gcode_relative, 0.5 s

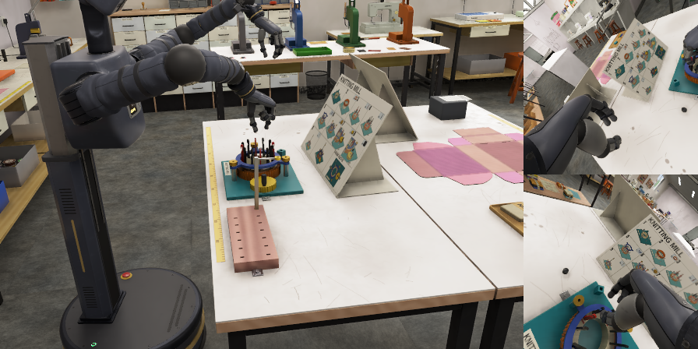R 519 32 147, 0 0 -100, 81 58 0, 14, tips 15 26 125, 15 67 125, 6 43 74, -10 40 66, -21 39 59. L 551 376 317, 0 0 -100, -91 42 0, 25, tips 15 -27 124, 24 -67 126, 6 -67 125, -10 -40 66, -22 -39 59. Base. Camera 576 -1403 629, -4 91 -41, 100 3 -3

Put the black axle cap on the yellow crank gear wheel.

T1 G91 G1 X-7.5 Y120.0 Z-64.2 A0.0 B0.3 C2.9 S14.5
T2 G91 G1 X0.0 Y0.3 Z-0.1 A0.0 B0.0 C0.0 S25.5
